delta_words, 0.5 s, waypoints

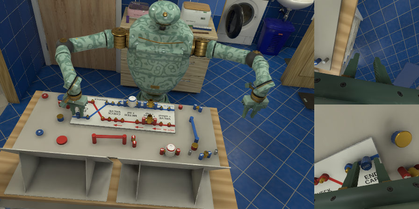R -315 993 940, 1 100 0, -98 1 22, 35. L 562 872 900, 1 100 1, 100 -1 8, 34. Base. Camera 1045, 7 68 73, 99 -11 0

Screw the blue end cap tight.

R near 1 ccw 62 L right 0 B500500500
